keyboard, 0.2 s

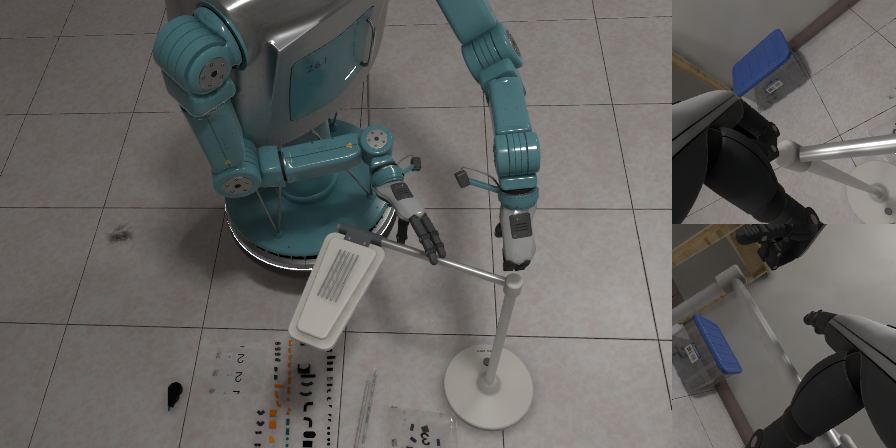R 30 1122 650, 2 77 -64, 40 -59 -70, 96, tips 15 -12 123, 27 143 97, 4 153 102. L 194 1071 590, -1 99 12, -14 -12 98, 38, tips 15 12 123, 20 -41 64, 5 -40 64. Camera 1665, -9 84 54, 99 11 0

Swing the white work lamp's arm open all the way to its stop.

R> a7 f10 s4 L> x1
